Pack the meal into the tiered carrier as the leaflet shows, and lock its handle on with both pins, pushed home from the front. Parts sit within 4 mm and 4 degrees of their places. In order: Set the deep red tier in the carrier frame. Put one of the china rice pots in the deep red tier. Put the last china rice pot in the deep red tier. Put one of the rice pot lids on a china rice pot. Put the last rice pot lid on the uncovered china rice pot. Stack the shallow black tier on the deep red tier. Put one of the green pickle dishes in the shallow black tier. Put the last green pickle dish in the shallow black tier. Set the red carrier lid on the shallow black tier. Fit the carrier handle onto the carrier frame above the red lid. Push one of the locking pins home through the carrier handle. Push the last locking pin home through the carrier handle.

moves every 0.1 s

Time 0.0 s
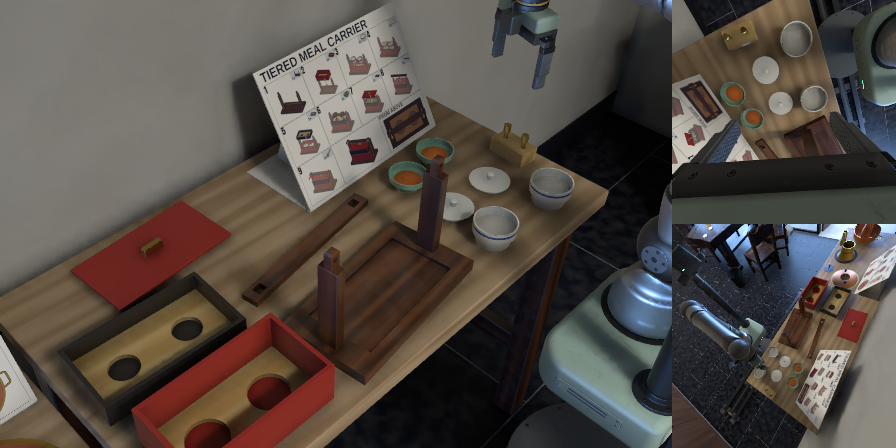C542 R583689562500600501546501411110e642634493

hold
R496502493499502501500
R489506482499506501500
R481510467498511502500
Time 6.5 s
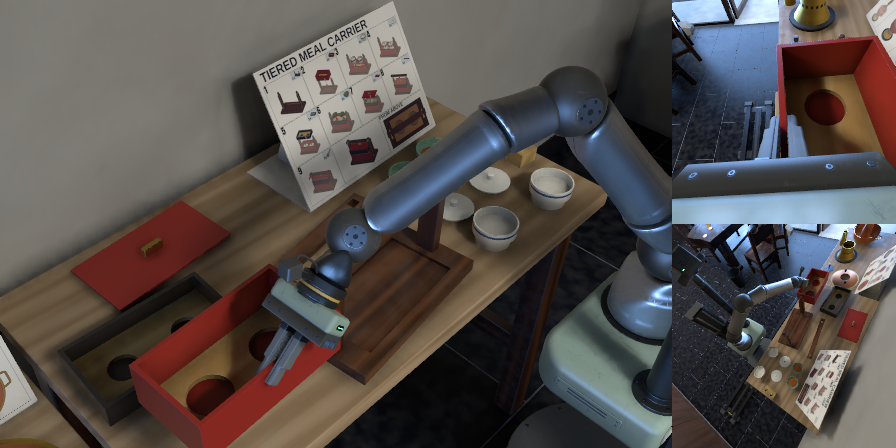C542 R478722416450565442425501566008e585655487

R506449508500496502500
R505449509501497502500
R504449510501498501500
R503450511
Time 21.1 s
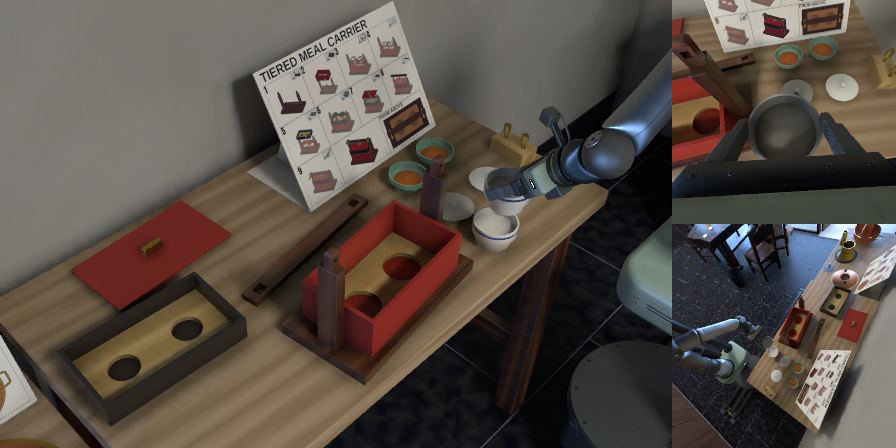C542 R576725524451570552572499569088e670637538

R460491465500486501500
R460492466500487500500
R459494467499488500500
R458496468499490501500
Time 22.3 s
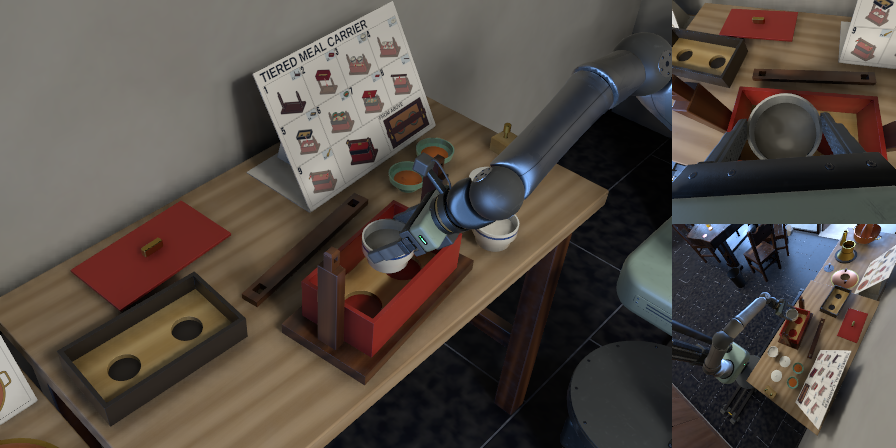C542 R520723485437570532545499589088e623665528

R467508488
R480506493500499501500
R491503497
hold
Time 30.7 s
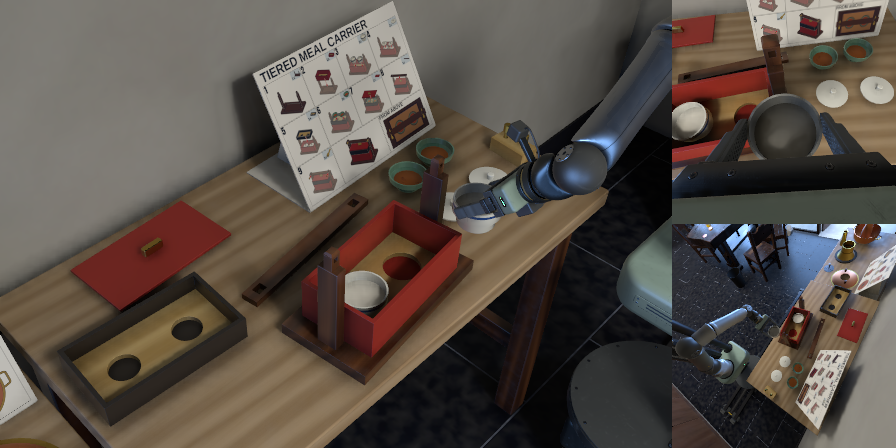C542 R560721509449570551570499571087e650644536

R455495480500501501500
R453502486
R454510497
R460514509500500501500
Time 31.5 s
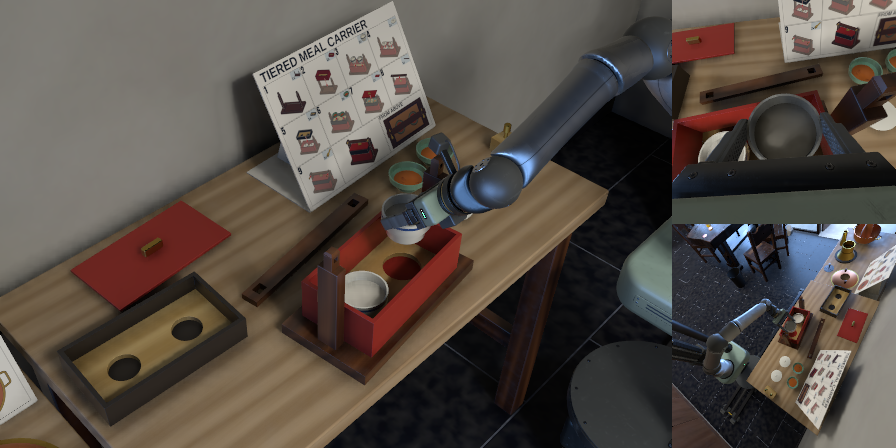C542 R531726507450570551571500570087e628660533

hold
hold
R501504500501501500500e496503502
R501511500
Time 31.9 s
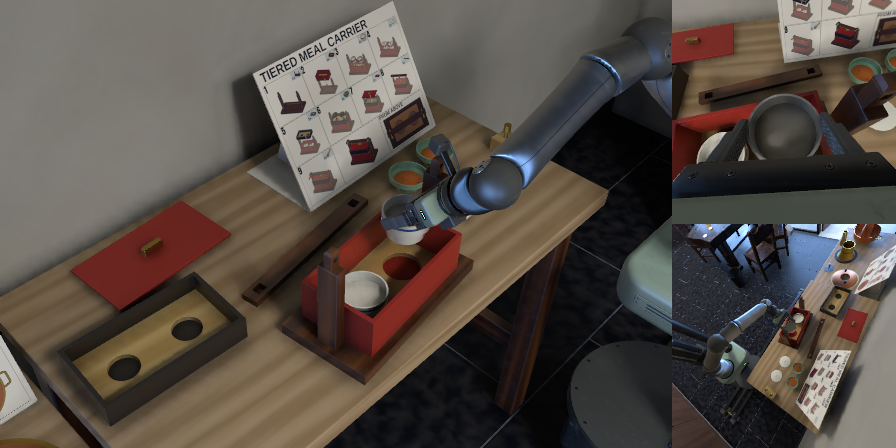C542 R531726507450569552572500570087e627660533

R500523501
R501531500
R501536500
R500536500
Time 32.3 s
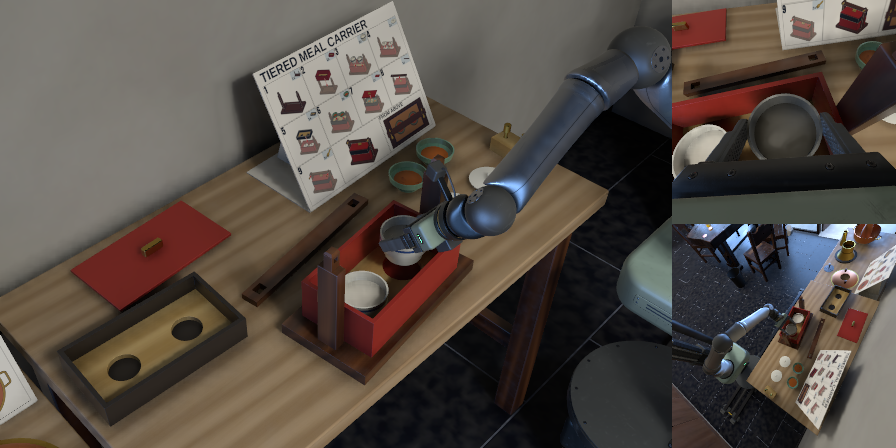C542 R531741507450569552572500570087e623664532

R500530500
R500522500
R501512499
R501507500
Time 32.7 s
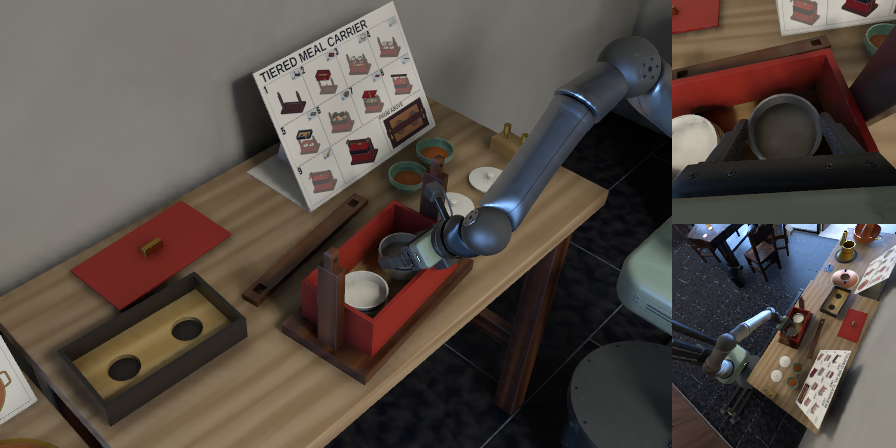C542 R531750507450569552572500570087e620668532

hold
hold
hold
R500501500500500500510
R500501500500500500508
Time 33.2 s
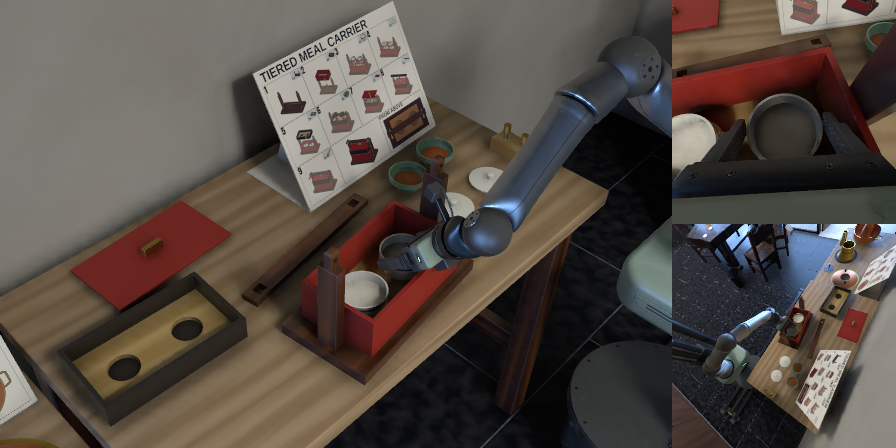C542 R531750507450569552572500570097e620668532

hold
hold
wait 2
R501494498
R504487496
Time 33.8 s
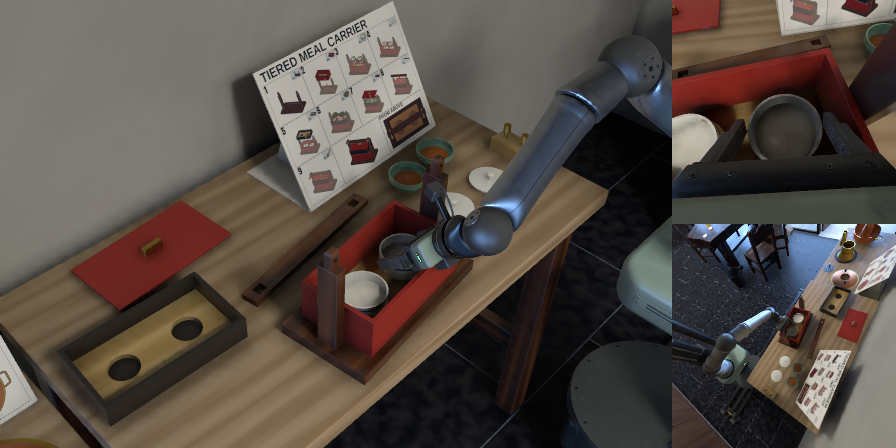C542 R532749507450569552572500570095e620668531

R507479494
R508476492
R509476492
R513479494
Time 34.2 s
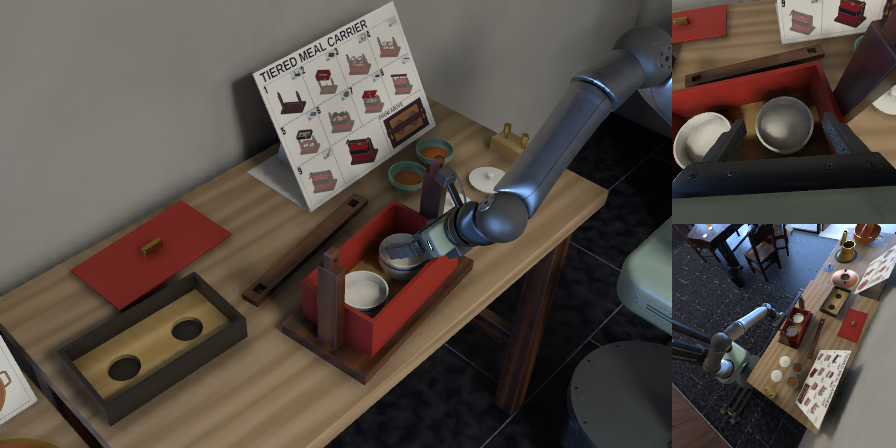C542 R536739504450569552572500570095e624663531

R526481499
R539484507500500500460
R546488521501501500460
R547494533502502501460
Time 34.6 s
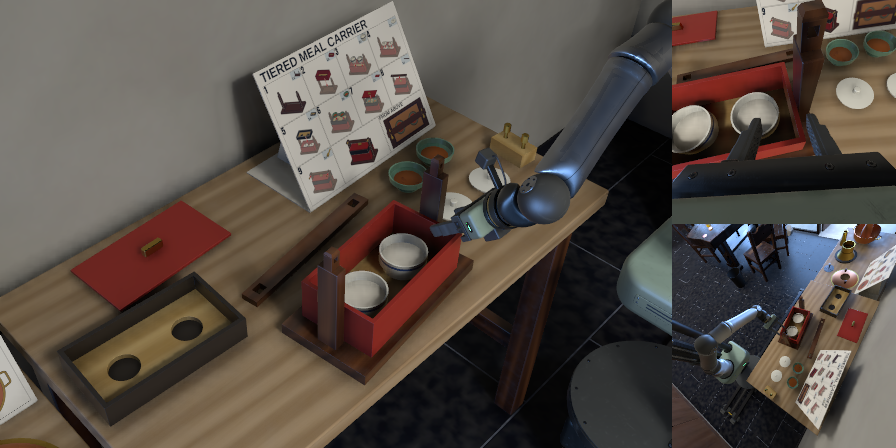C542 R553732510449568553572500569042e637652534

R543500543502505502482
R537505550502508502500
R530510556503511502500
R526513558504513502500
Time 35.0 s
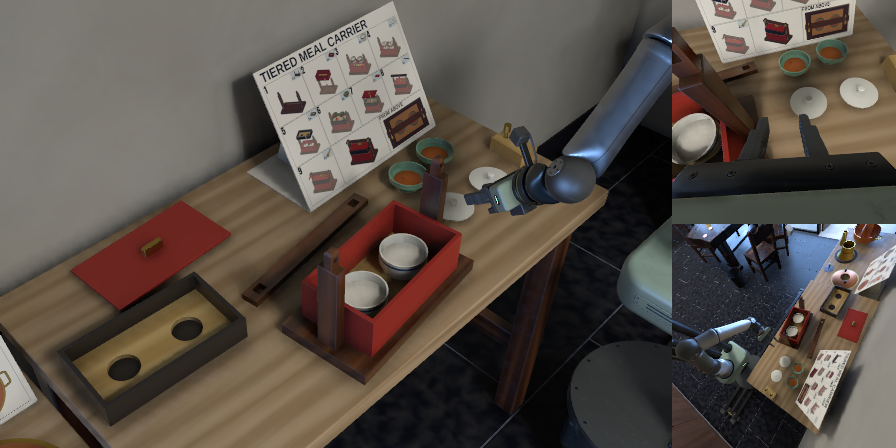C542 R568735532454564562580500560036e652643539

R523516558504515501500
R521517557503515501500
R519519557503514501500
R518521557503512501500
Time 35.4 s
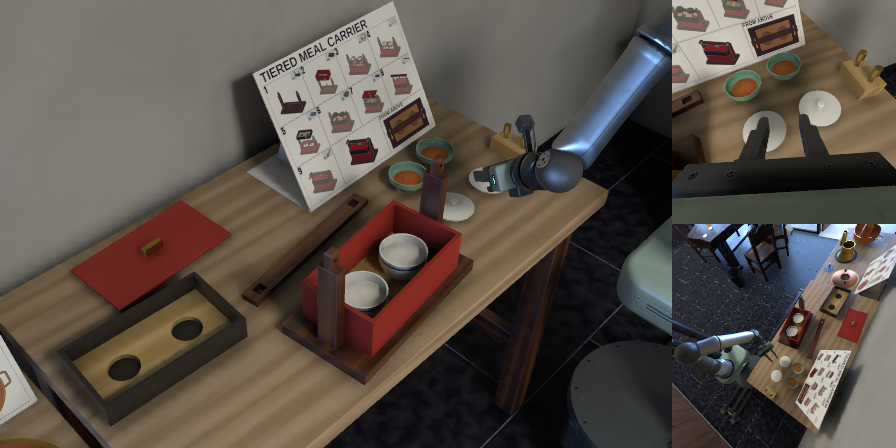C542 R576743558467560573591500541036e652643543

R518524555502509501500
R518524549501507501500
R516519536501504500500
R512513522e498503511
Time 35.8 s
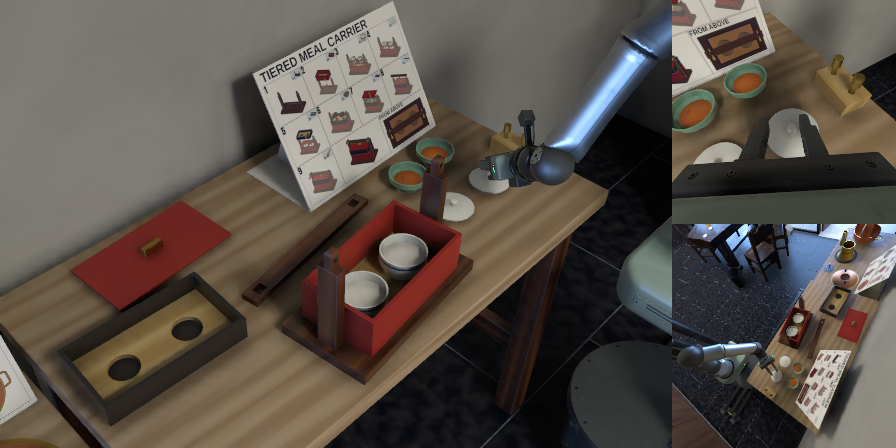C542 R583752577473558577594500533036e649645549

R507507510
hold
hold
hold
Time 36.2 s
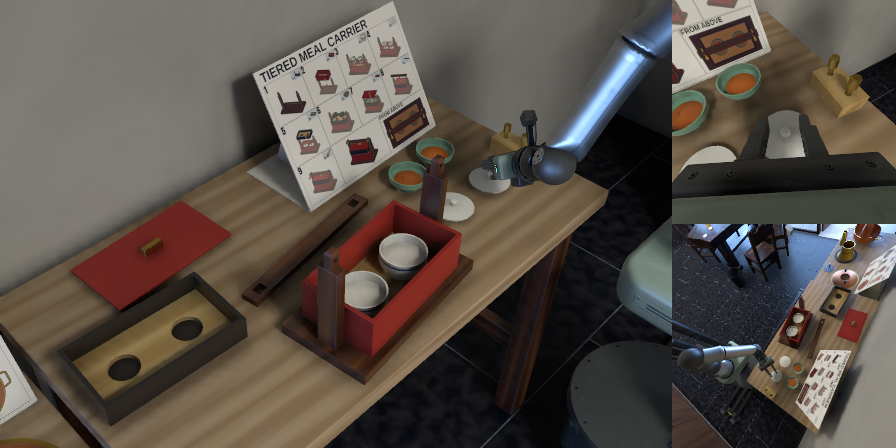C542 R585754578473558577594500533036e649645551

R499506502
R498512503499501500500
R498517505
R499518505500500500500
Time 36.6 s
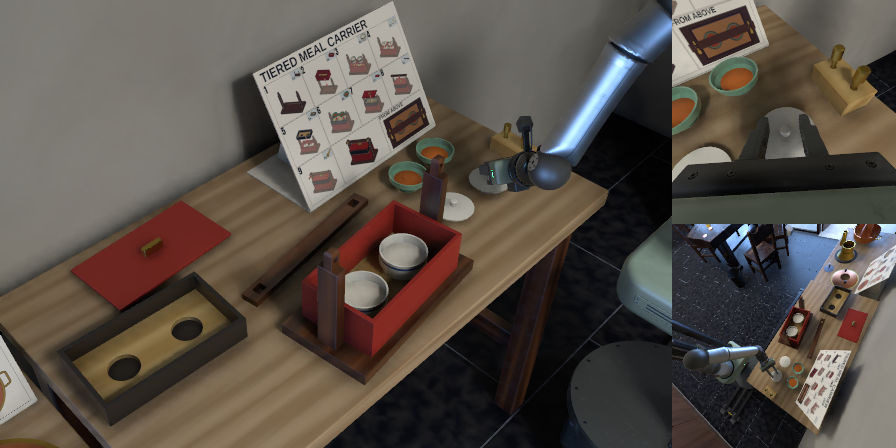C542 R584759580474559576595500532036e645648552

R499514504
R499509502
hold
hold
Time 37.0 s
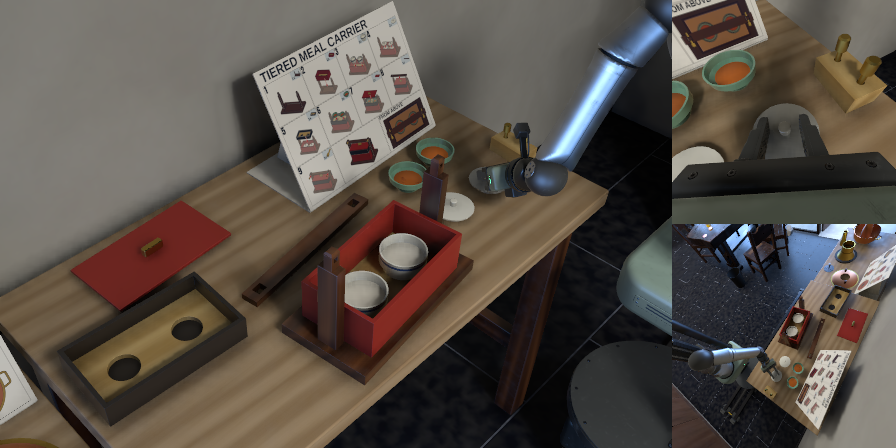C542 R583763581474559577595500533036e641650554

R500500500
R500500500500500500464
hold
R500500500
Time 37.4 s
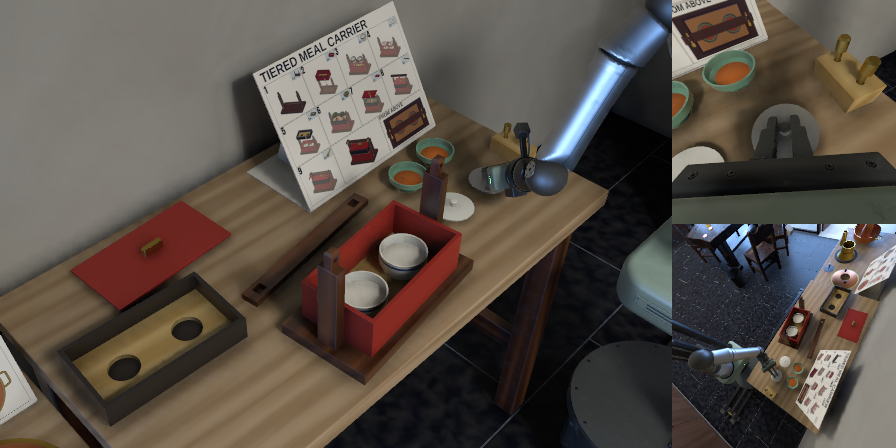C542 R583763581474559577595500533015e641650554

hold
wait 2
R500496500
R500491498
R500485487
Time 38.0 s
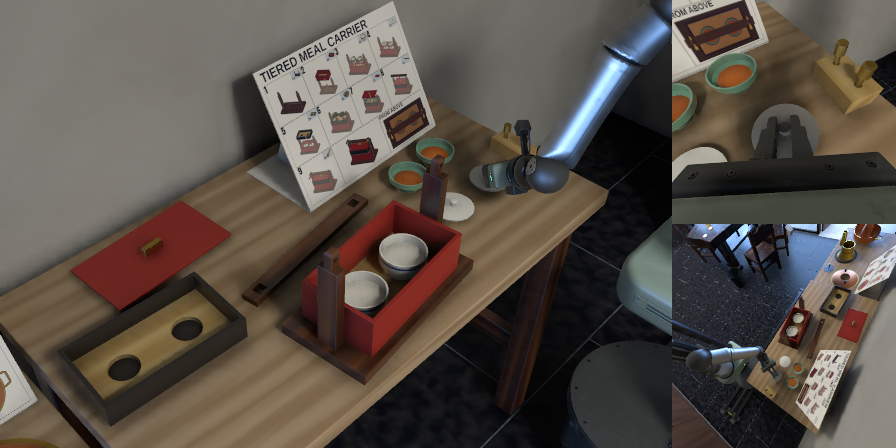C542 R584760580474559576595500533015e643649553

R499482474500499500500
R498479463500496500500
R496477457500492500500
R495477453500489500500
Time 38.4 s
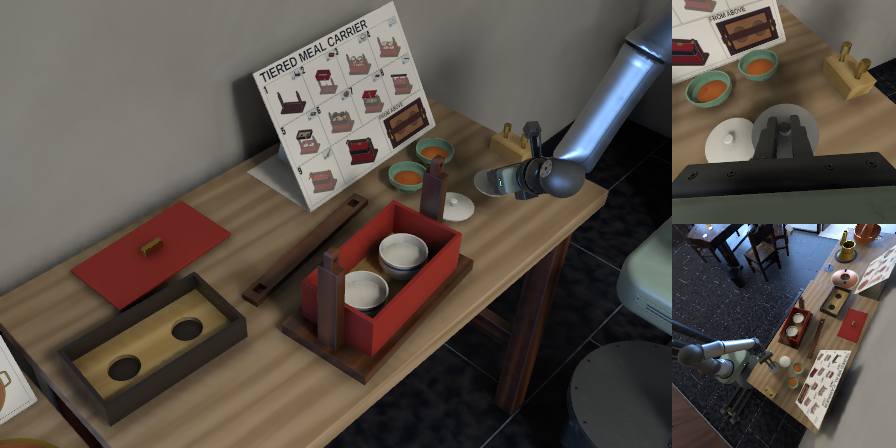C542 R582750563467559574591500541015e649645547

R493478453500488500500
R491479454500487500500
R489479453500486500500
R486479453500484500500
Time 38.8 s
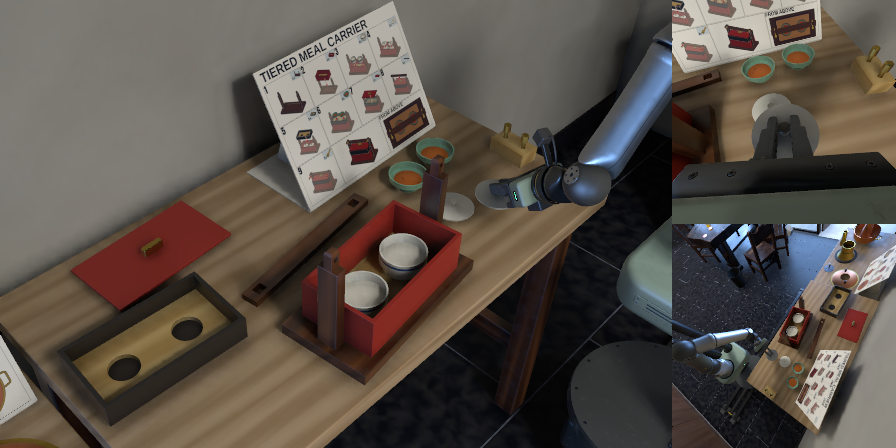C542 R579741542453559565581500559015e656641541

R484480453500483500500
R482480453500483500500
R480481454500483500500
R476482455500484501500
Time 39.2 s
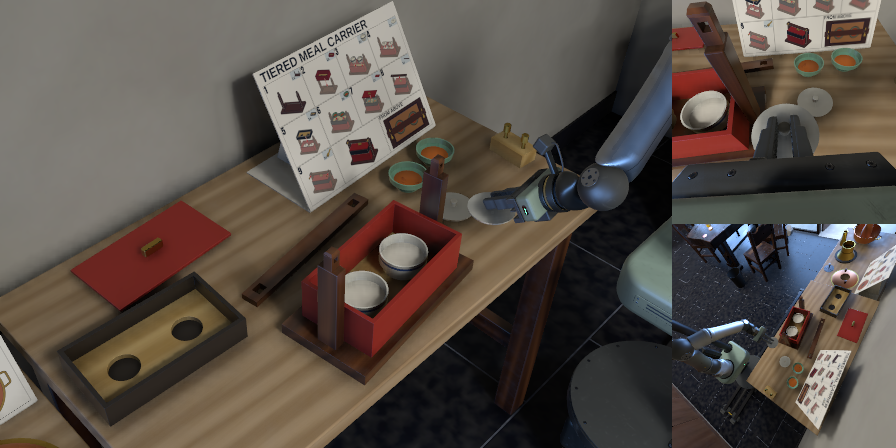C542 R570732521438559551563499578015e660640537

R472483458500486501500
R466485462500488500500
R461488468500489500500
R456493477499491500500
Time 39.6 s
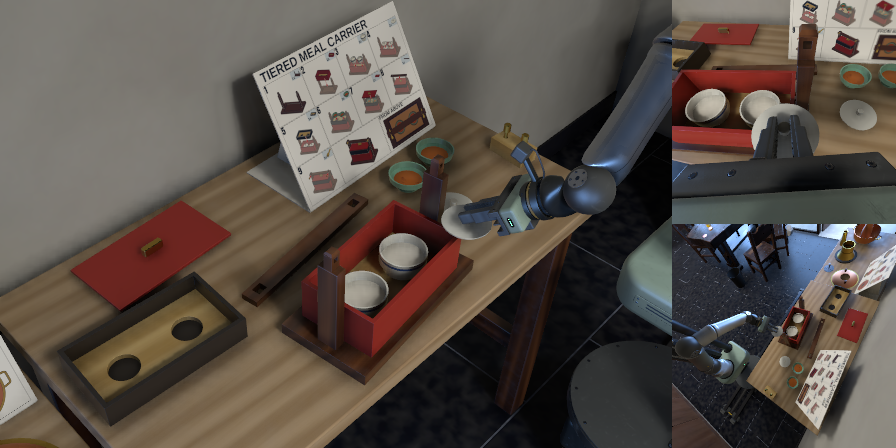C542 R555727505430559540548499587015e652643536

R452498486499493501500
R451505499500495501500
R454511508
R466512511
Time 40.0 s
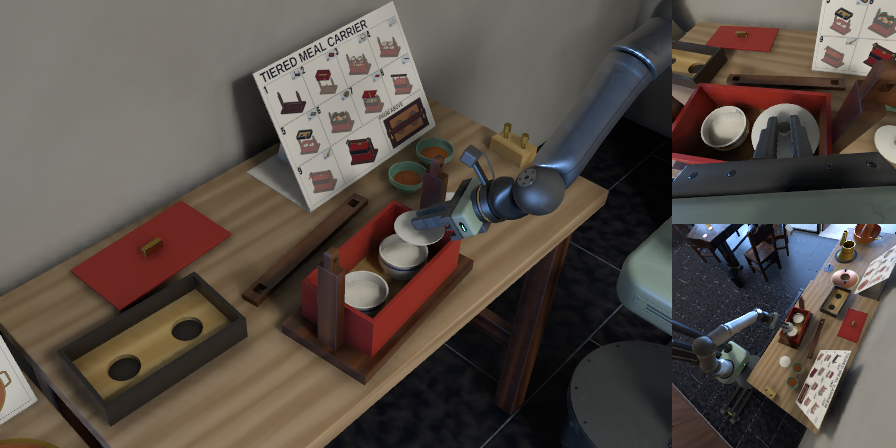C542 R535729505427559535544500590015e639651537

R479510509
R491505506
hold
hold
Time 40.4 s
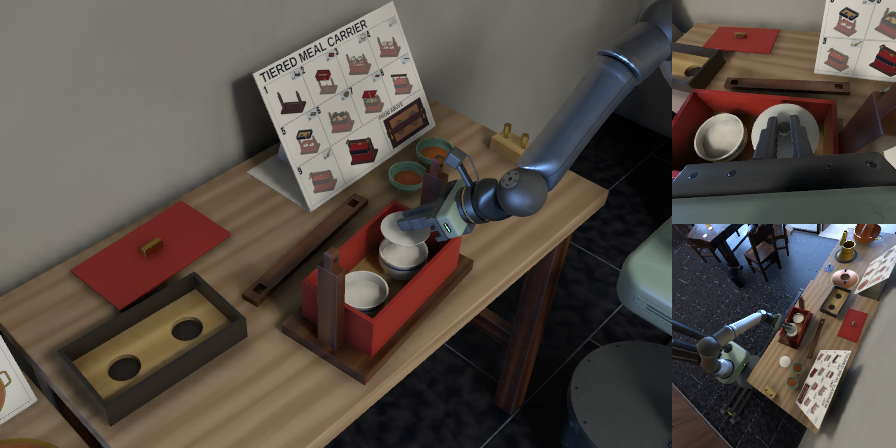C542 R531731507427559535543500590015e635654537

hold
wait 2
R500504500
R500510500
R500519500e490508502
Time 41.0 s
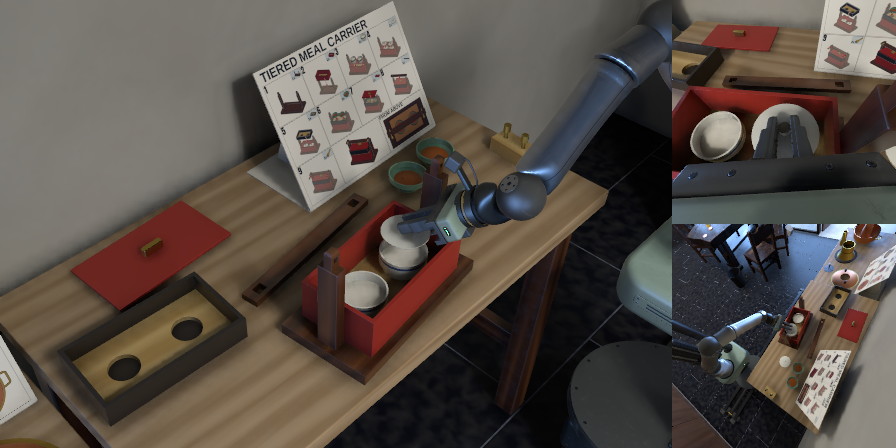C542 R531734507427559535543500590015e634654537

R500525500
R500523501
R500517499
R500511500
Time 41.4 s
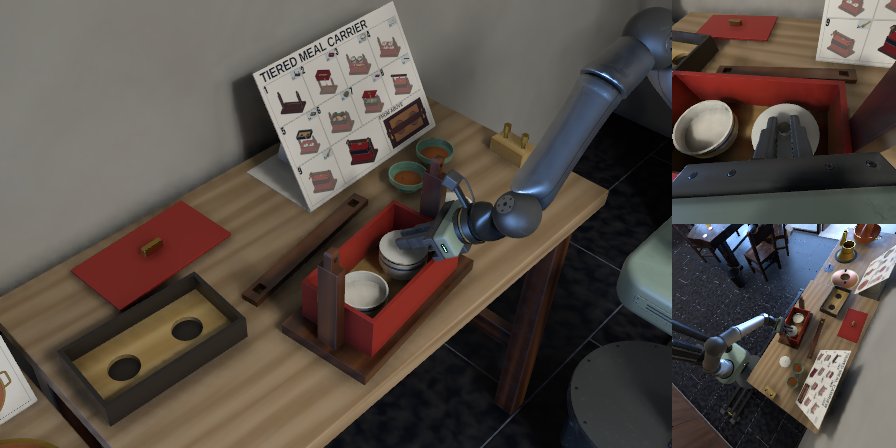C542 R531743507427559535544500590015e629658537

R500507500
hold
hold
R500501500500500500512
hold
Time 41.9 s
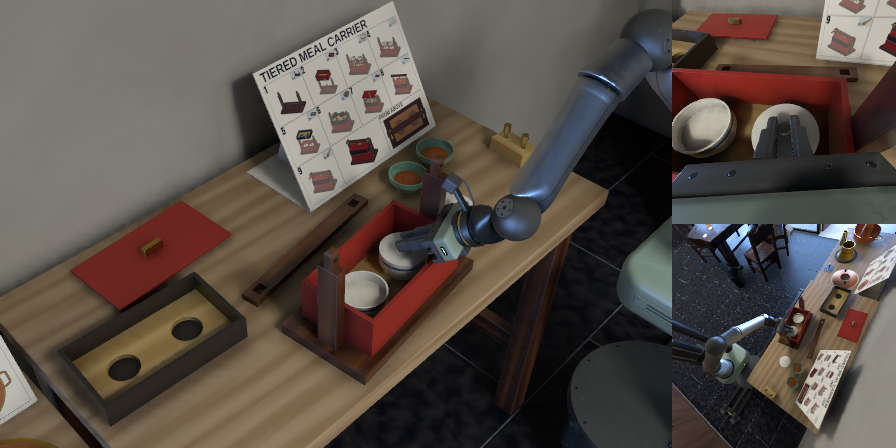C542 R531744507427558535544500590015e628659537

hold
hold
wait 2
R503494498
R505488497
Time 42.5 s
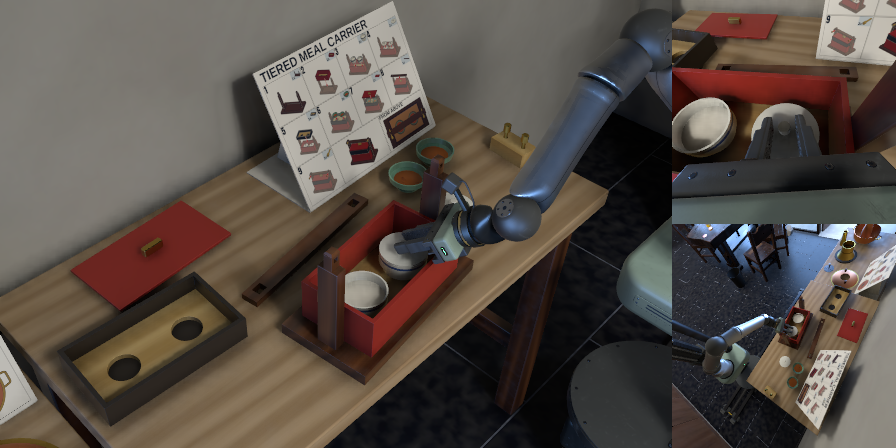C542 R531744507427558535544500590027e629658537

R507483497
R509482497500501500500
R518484498500503500500
R527489501500505500509
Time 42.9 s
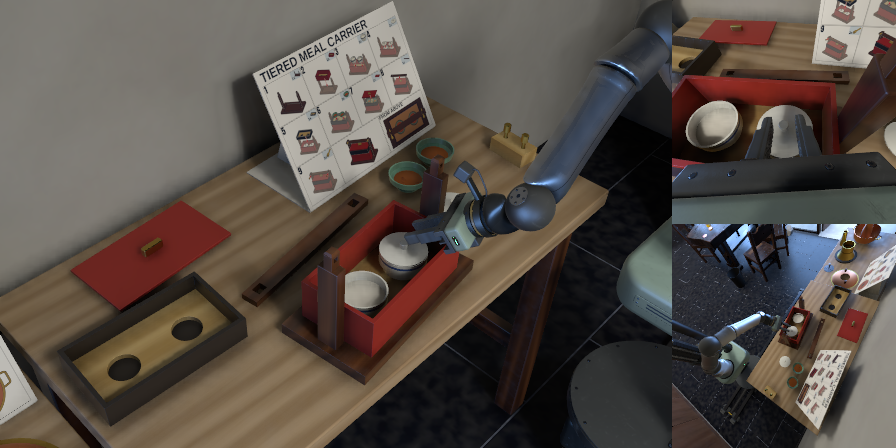C542 R537736505428558537545500589027e635654537

R538492509500508499500
R547493517499511499500
R545497528499514499500
R538503538500517499500
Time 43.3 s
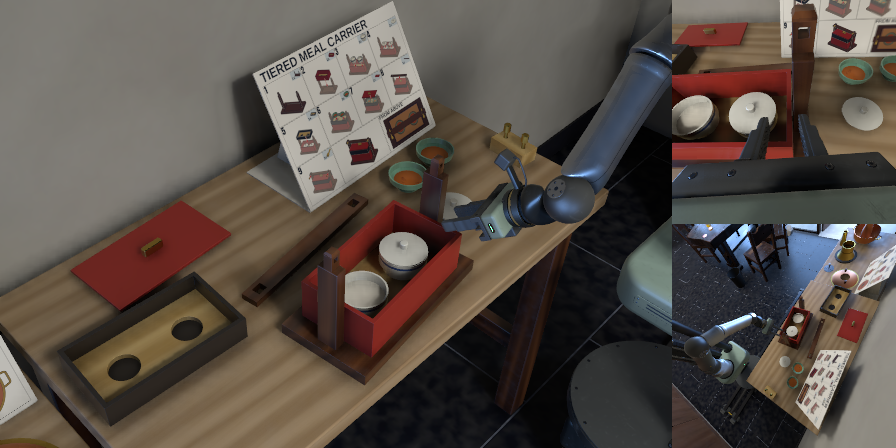C542 R555733513434559547558501581036e646646537

R527510547500518499500
R519515552500519499500
R510521555501518499500
R504524553501515500500
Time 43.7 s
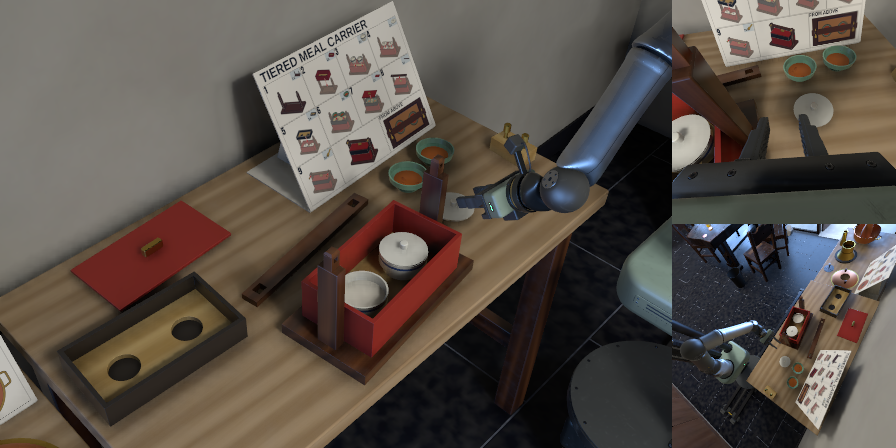C542 R563740535450560563578500563036e647646540

R500527550501511501500
R498529545501507500500
R498525533500504500500
R499517520
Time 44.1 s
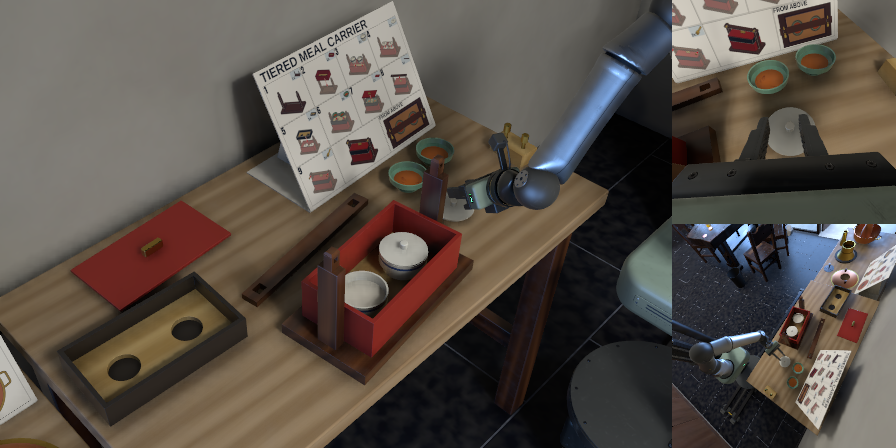C542 R563752554458559569585500553036e640650545

R500508510
hold
R500500499
hold
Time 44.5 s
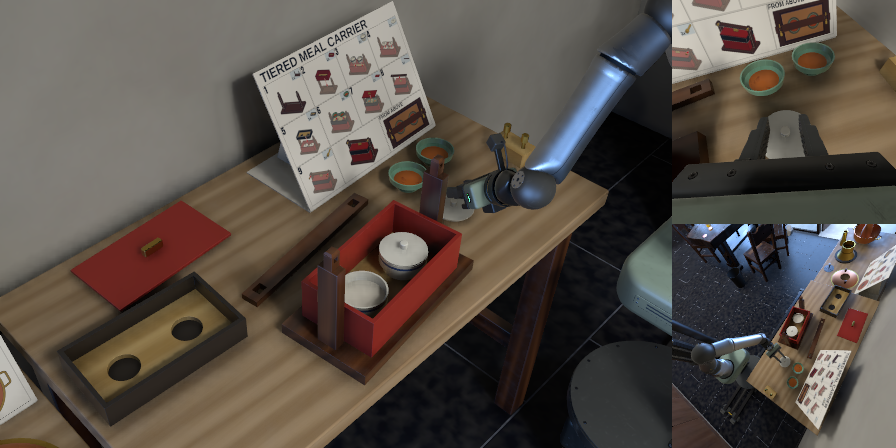C542 R563754556458559569585500552036e639651546

hold
hold
R499505502
R498512503
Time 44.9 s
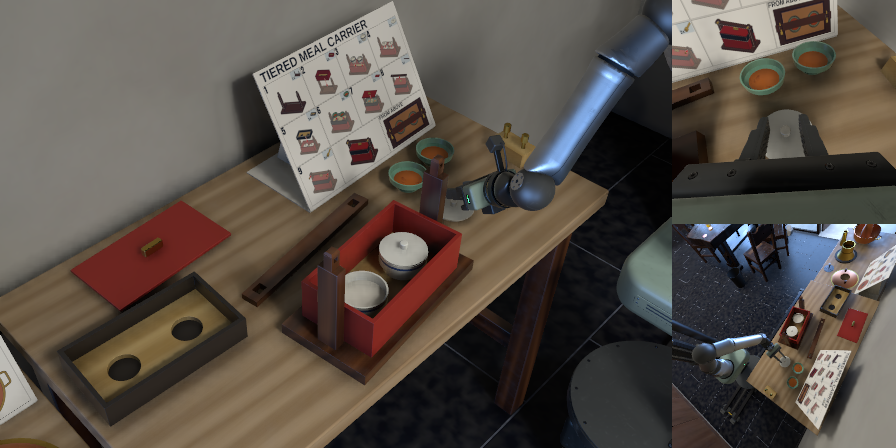C542 R562755557458559569585500553036e638651546

R497517504
R497517505501499500500
R498514504
R499509502500500500500
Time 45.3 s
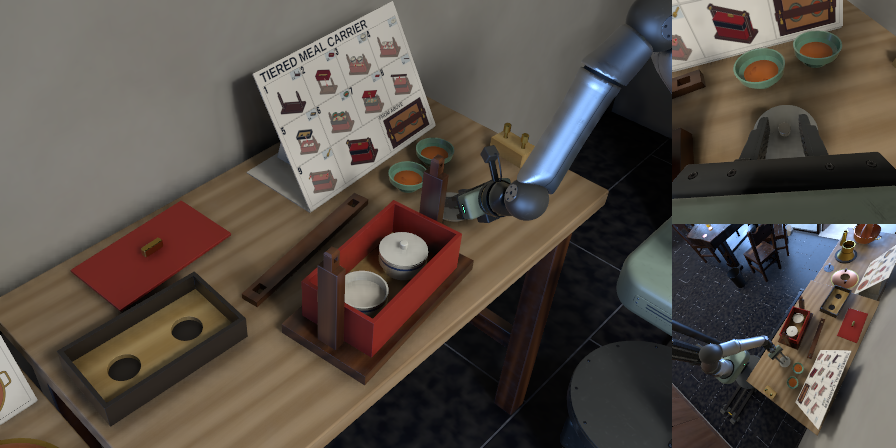C542 R561762558457558569585500553036e633655547

R499504501
hold
R500500500
R500500500500500500464
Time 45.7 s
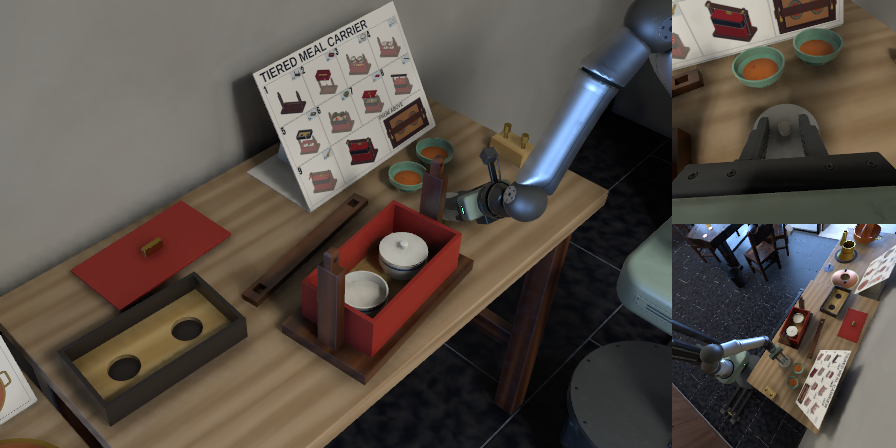C542 R561763559457559569585500553035e632656547

hold
hold
hold
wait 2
R500495500
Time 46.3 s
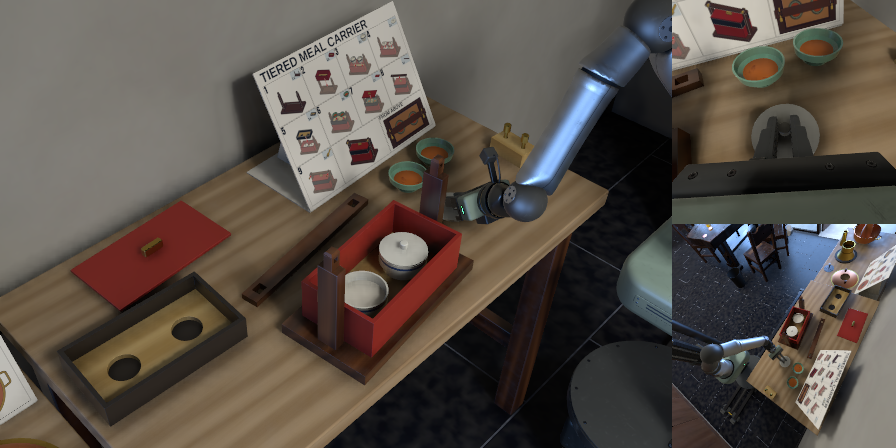C542 R561762559457559569585500553015e632656547

R501490498
R505484488500498500500
R509478476500497500500
R510472467500496500500
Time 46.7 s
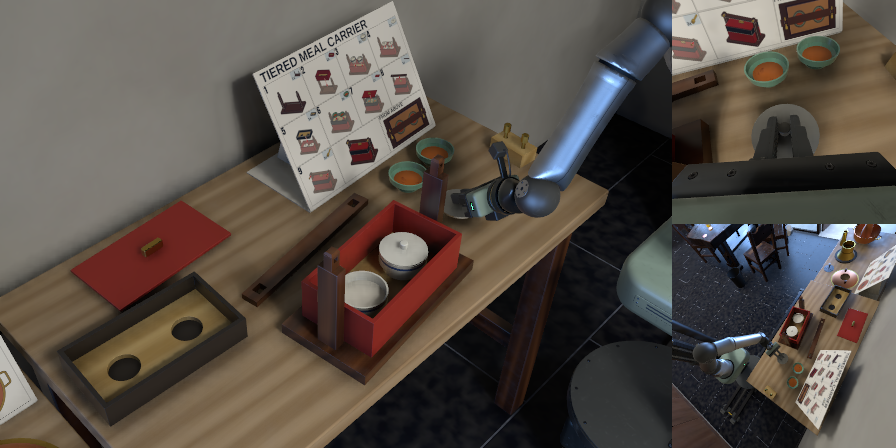C542 R564754551455559567583500556015e638652545

R510470462500495500500
R508469459500494500500
R506469458500494500500
R502469458500493500500
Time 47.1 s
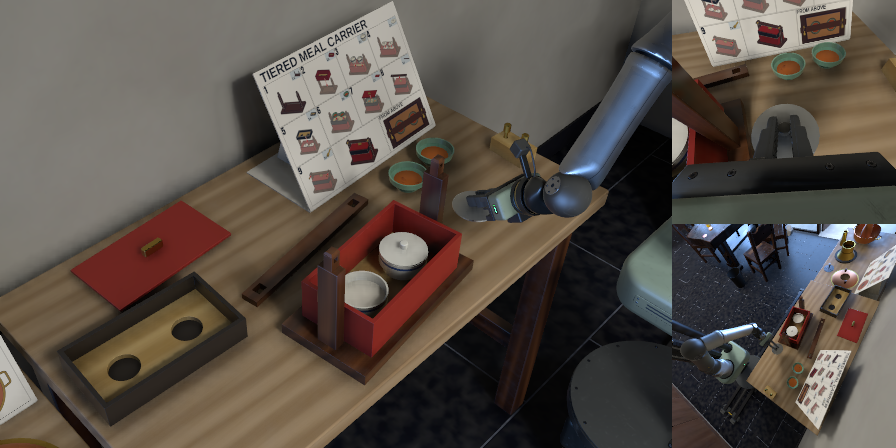C542 R567741533449559563578500563015e648645539

R497469457500492500500
R491471457500491500500
R485473457500489500500
R477476459500488500500e493503497
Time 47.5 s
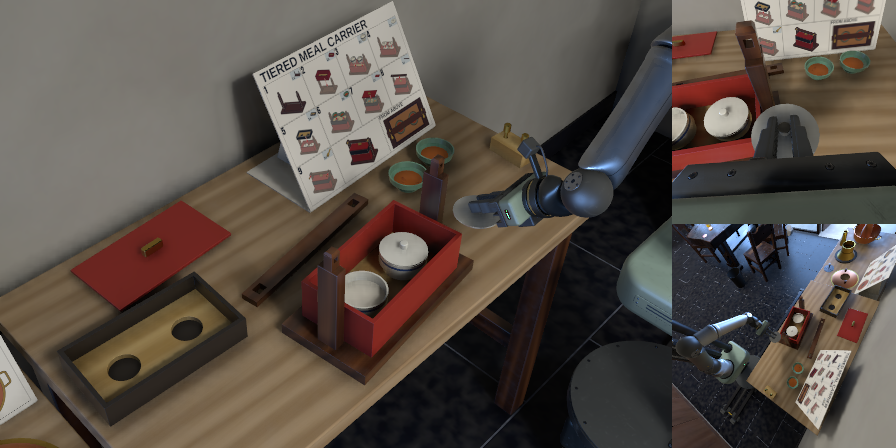C542 R563728514440559554567500574015e652643535

R469480461500488501500
R461488467500488501500
R456494470500488500500
R452499475500489500500
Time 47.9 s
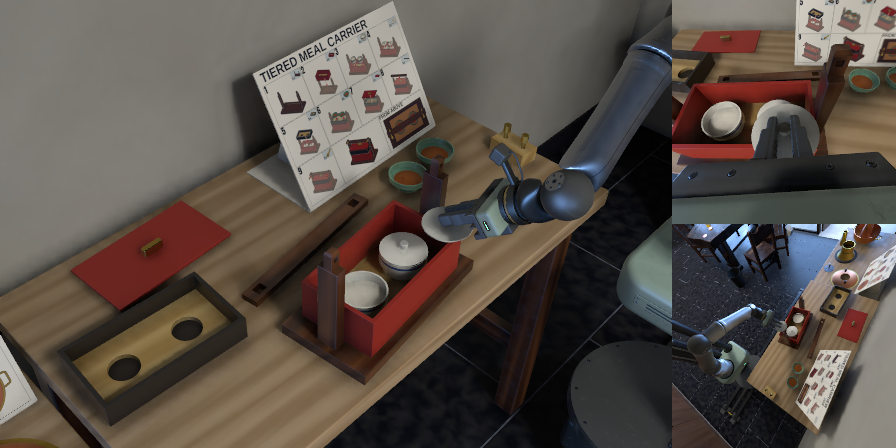C542 R545723500432559543553499585015e643648534

R451504478500489501500
R451508480500490501500
R451511480500491501500
R453513478500492501500
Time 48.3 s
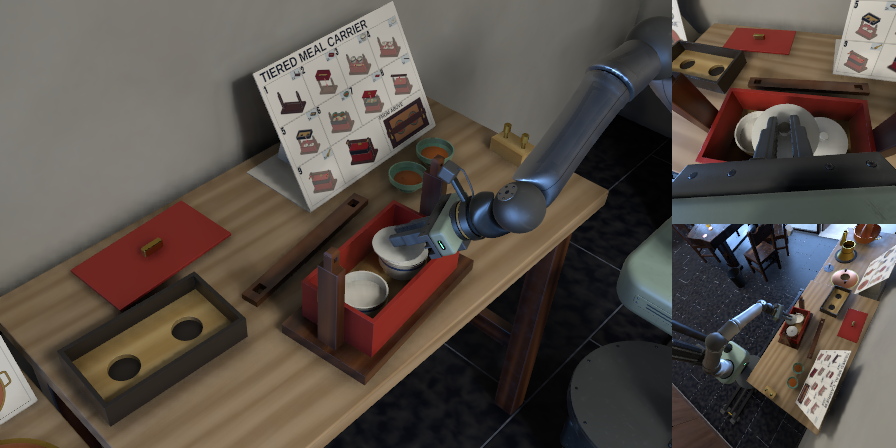C542 R524727490427559534541499591015e629659531

R458514478500494501500
R469512481500496501500
R480508486
R490503493
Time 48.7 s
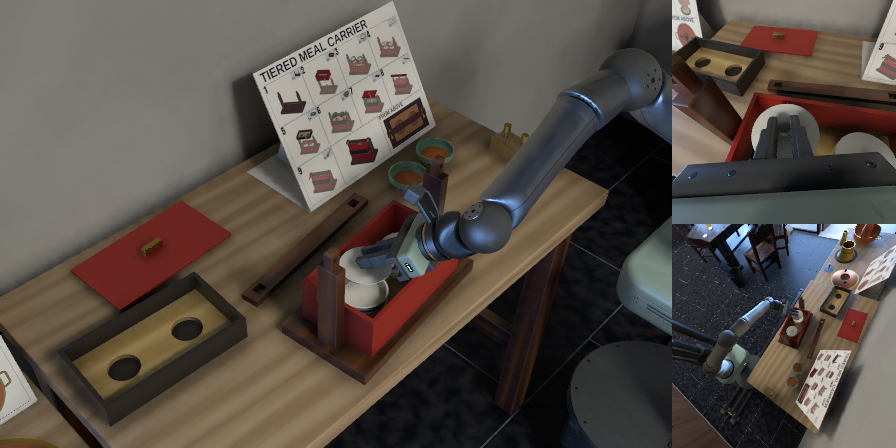C542 R512731482425558530537499593015e619670525

hold
hold
hold
R500504500
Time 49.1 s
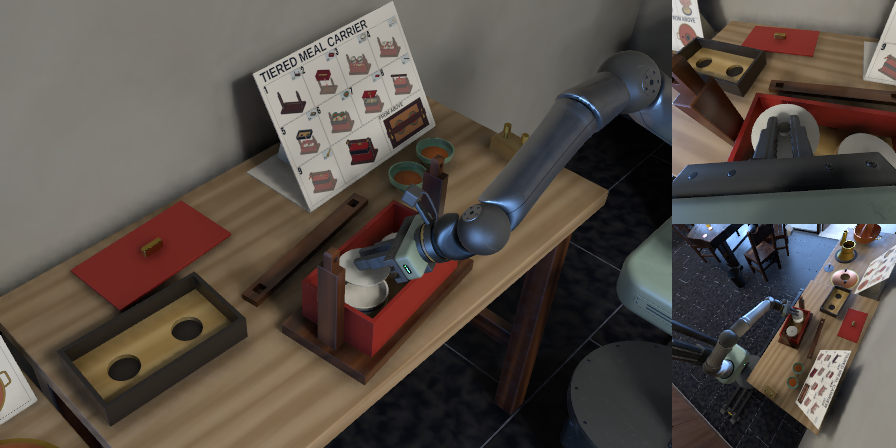C542 R512731482424558530537500593015e619671525

R501509500
R501519499
R500525500
R499524500
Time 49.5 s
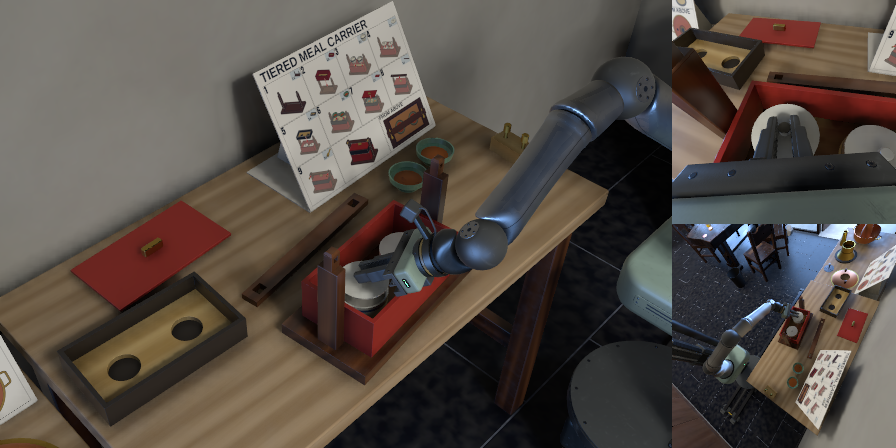C542 R512740482425558530537500593015e617673524

R500517500
R501511500
R500506500
hold
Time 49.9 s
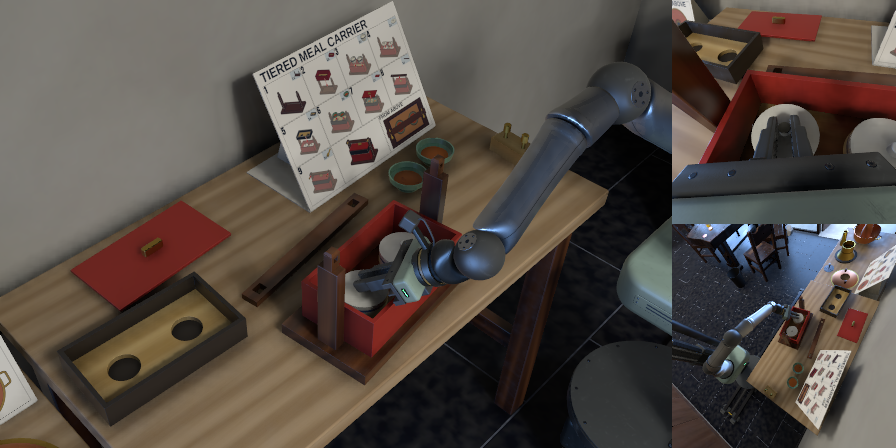C542 R512744482424558530537500593015e615675524

hold
hold
R500501500500500499513
hold
R500500500
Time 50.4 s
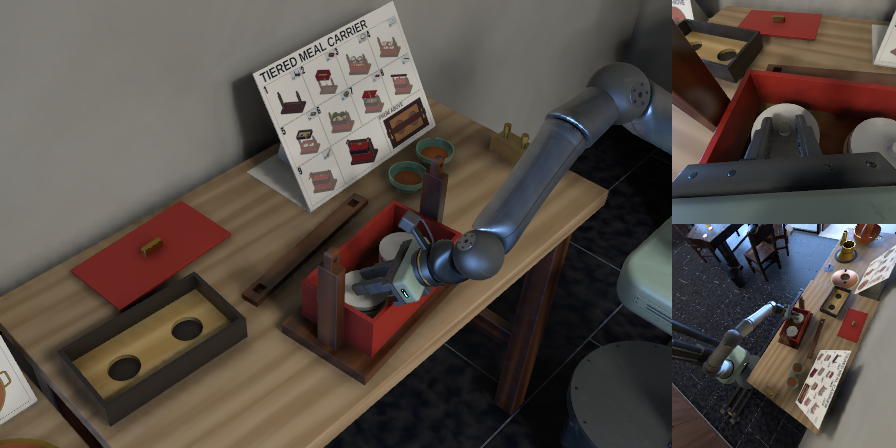C542 R512744482425559530537499593028e615676523

hold
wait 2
R503495499
R505488498
R508480497
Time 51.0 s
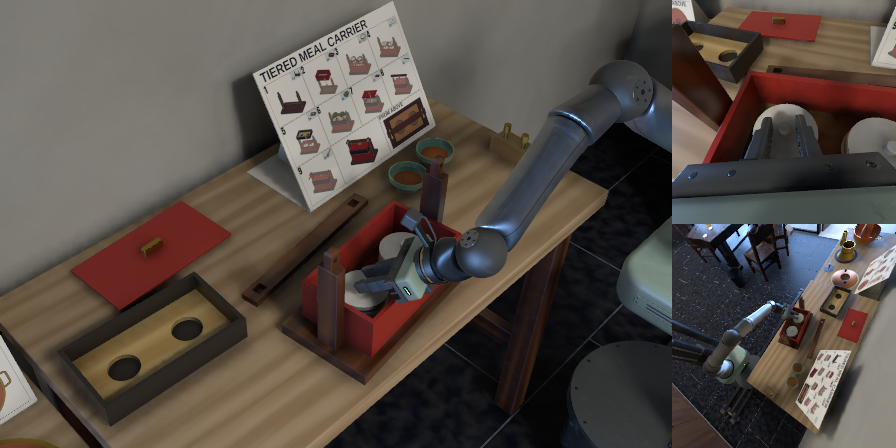C542 R513742482425559530537499593028e616674524

R509475497500498500500
R508468502500496501500
R504463509500494502500
R496461521501491504500
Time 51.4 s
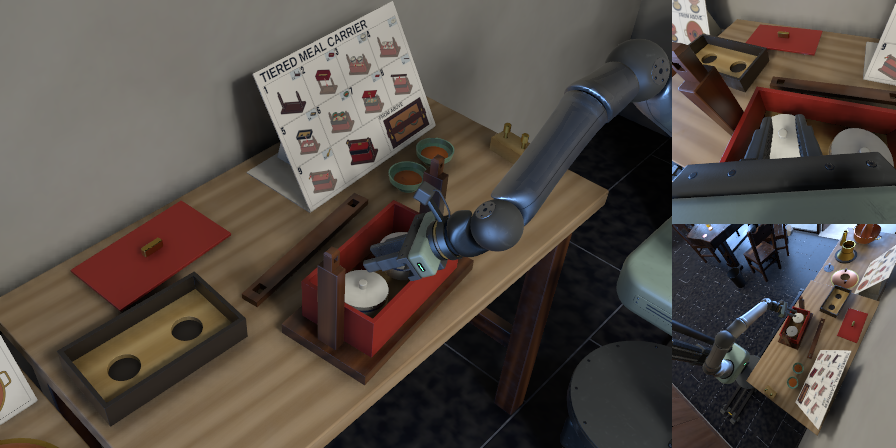C542 R516728483422557526531500595028e623665528

R489462533502489506503
R486467542502487507500
R485473545501485508500
R485481548500483508500
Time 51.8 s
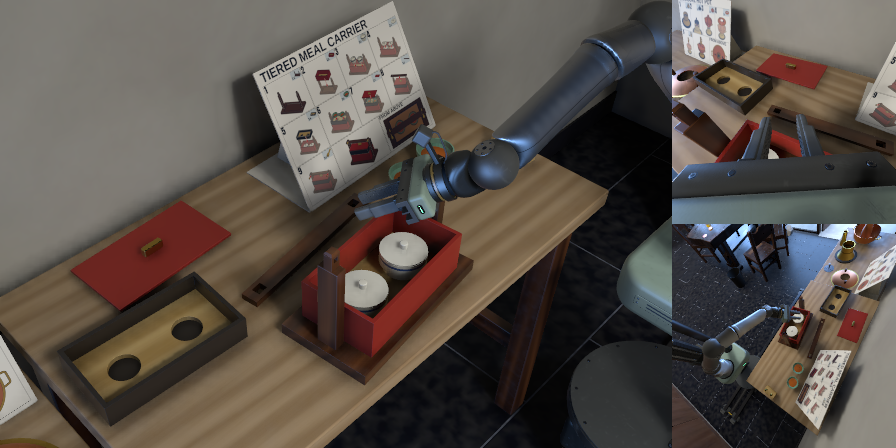C542 R510714500413548511513500599031e632656542

R487489548500481506500
R491497548500480503500
R495504546500481501500
R500507535500485500500
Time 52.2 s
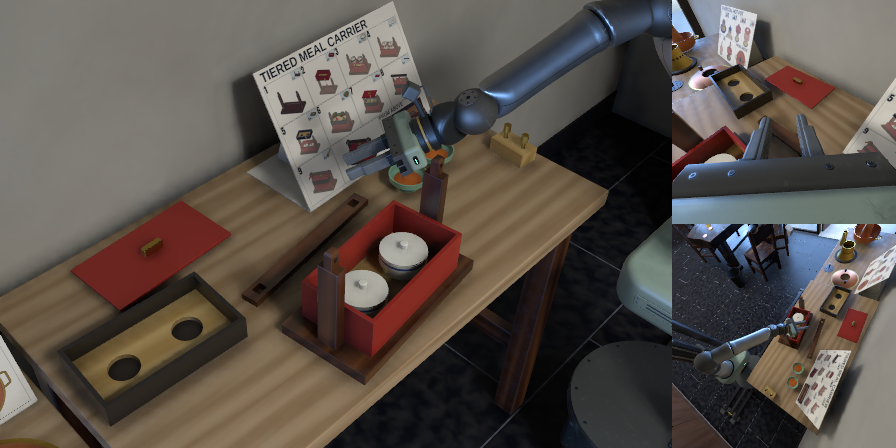C542 R506712520411543486484499599031e638654558

R501507522500489499500
R501504510500494499500
hold
hold
